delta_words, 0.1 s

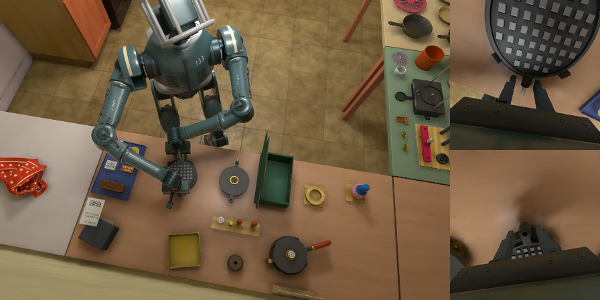R -174 1282 320, 1 100 1, -100 1 -5, 44. L -179 1295 506, 1 100 -1, -100 1 -4, 36. Base. Camera 1335, 2 92 38, 100 -3 0

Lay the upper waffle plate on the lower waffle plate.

R up 5 tipaway 0 L up 4 away 1 B500500500
